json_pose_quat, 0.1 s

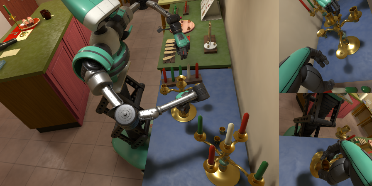R 426 -213 203, 1 2 -100, -76 65 1, 23, tips 15 27 124, 24 63 126, 6 65 125, -10 43 55, -22 42 51. L 398 166 274, 0 1 -100, -50 87 1, 42, tips 16 -18 124, 23 -75 125, 6 -75 125, -10 -40 66, -21 -39 60. Base. Camera 503 -861 1022, -29 65 -70, 96 20 -22
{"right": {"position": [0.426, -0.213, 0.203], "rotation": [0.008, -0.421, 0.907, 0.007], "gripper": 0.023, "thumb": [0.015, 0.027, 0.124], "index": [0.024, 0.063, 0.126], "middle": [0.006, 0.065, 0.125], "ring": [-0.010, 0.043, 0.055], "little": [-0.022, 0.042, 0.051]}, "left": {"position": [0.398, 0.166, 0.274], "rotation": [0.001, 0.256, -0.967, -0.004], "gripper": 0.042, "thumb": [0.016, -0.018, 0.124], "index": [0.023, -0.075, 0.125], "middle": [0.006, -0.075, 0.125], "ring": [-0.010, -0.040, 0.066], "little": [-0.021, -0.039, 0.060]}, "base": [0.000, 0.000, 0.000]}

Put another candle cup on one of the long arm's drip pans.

{"right": {"position": [0.426, -0.213, 0.202], "rotation": [0.008, -0.379, 0.925, 0.007], "gripper": 0.008, "thumb": [0.016, 0.042, 0.120], "index": [0.022, 0.055, 0.123], "middle": [0.006, 0.059, 0.123], "ring": [-0.010, 0.044, 0.055], "little": [-0.021, 0.042, 0.051]}, "left": {"rotation": [0.001, 0.255, -0.967, -0.005], "index": [0.023, -0.076, 0.125], "ring": [-0.010, -0.041, 0.065]}}
